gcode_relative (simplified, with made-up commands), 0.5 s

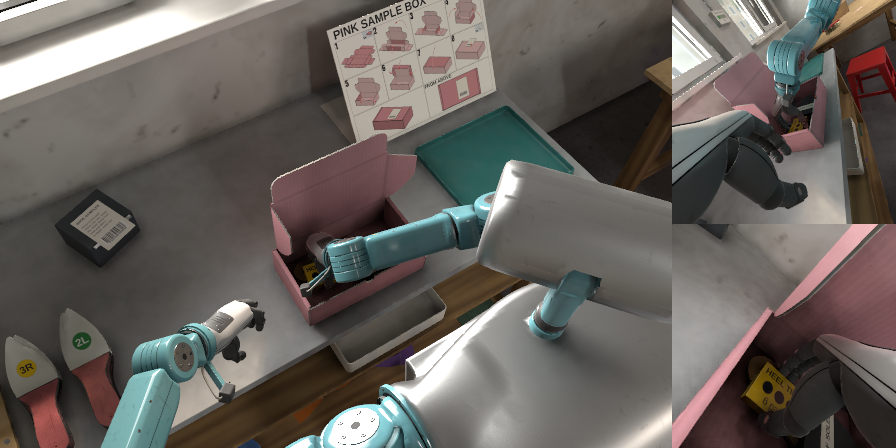R 504 57 815, 0 0 -100, 99 -15 0, 49, tips 16 13 124, 21 77 125, 4 78 125. L 389 267 935, 2 -19 -98, -56 81 -17, 40, tips 15 -19 124, 21 -74 125, 4 -75 125. Base. Camera -69 365 1931, 49 -29 -82, -51 -86 0

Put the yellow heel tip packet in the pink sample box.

T1 G91 G1 X0.1 Y-0.1 Z-0.5 A0.0 B0.0 C0.0 S54.5
T1 M100 (thumb) -1.1 -24.7 3.9
T1 M100 (index) 0.0 15.9 1.8
T1 M100 (middle) -0.2 10.6 1.6
T2 G91 G1 X0.0 Y0.0 Z0.0 A0.0 B0.0 C0.0 S40.2
